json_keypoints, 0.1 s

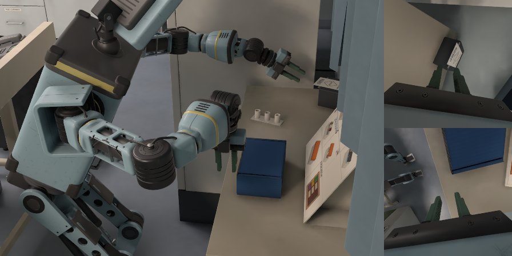R 482 -203 133, 2 0 -100, 99 -12 2, 32. L 739 466 108, 86 -4 -50, 50 -1 87, 27. Base. Camera 545 -1572 1085, -10 85 -51, 99 9 -4
{"right": {"points": [479.6, -202.7, 252.8, 456.1, -200.1, 132.2, 508.1, -206.3, 133.4]}, "left": {"points": [635.0, 470.9, 168.2, 750.5, 465.5, 128.5, 726.9, 466.1, 87.6]}, "base": [0.0, 0.0, 0.000]}

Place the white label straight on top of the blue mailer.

{"right": {"points": [479.5, -202.7, 252.7, 458.1, -200.3, 132.2, 506.1, -206.0, 133.3]}, "left": {"points": [642.5, 471.9, 146.7, 761.6, 466.4, 119.6, 742.4, 466.9, 76.4]}}
